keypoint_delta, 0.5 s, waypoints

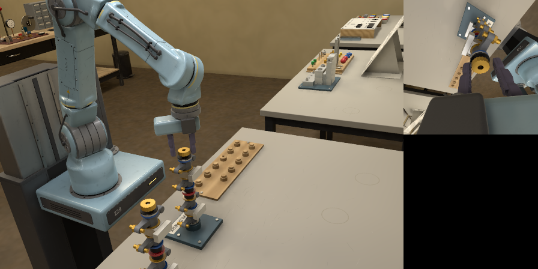R -64 417 804, 1 100 0, -99 1 -13, 37. Base. Camera 666, -4 43 90, 100 9 0

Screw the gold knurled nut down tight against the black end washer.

R491500514465501543532500454
